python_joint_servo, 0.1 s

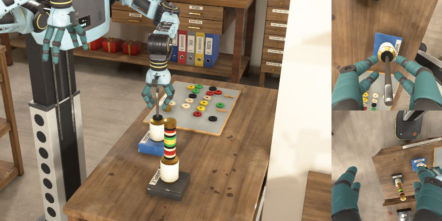R joints 171 81 -138 114 -67 115 123, 344 -379 452, 0 0 -100, 0 100 0, 112, tips 19 -66 131, 19 66 131, -19 66 131, -19 -66 131. L joints 74 -1 -83 69 73 -91 91, 470 -76 185, -1 -1 -100, -92 -38 1, 32, tips 19 24 131, 19 -24 131, -19 -24 131, -19 24 131. Torso joints 869. Base. Camera 1265 -1345 953, -45 76 -47, 85 52 1
right.servo_j([2.984, 1.417, -2.409, 1.995, -1.165, 2.011, 2.155])
right.gripper.move(0.112)
right.move_thumb(0.019, -0.066, 0.131)
right.move_index(0.019, 0.066, 0.131)
right.move_middle(-0.019, 0.066, 0.131)
right.move_ring(-0.019, -0.066, 0.131)
left.servo_j([1.298, -0.022, -1.442, 1.200, 1.277, -1.588, 1.594])
left.gripper.move(0.032)
left.move_thumb(0.019, 0.024, 0.131)
left.move_index(0.019, -0.024, 0.131)
left.move_middle(-0.019, -0.024, 0.131)
left.move_ring(-0.019, 0.024, 0.131)
torso.move(0.869)
base.move(0.000, 0.000, 0.000)

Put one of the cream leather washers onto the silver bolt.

right.servo_j([2.983, 1.415, -2.409, 1.998, -1.163, 2.009, 2.160])
left.servo_j([1.307, 0.154, -1.436, 1.458, 1.310, -1.626, 1.671])
left.move_thumb(0.019, 0.024, 0.132)
left.move_middle(-0.019, -0.025, 0.131)
left.move_ring(-0.019, 0.025, 0.131)
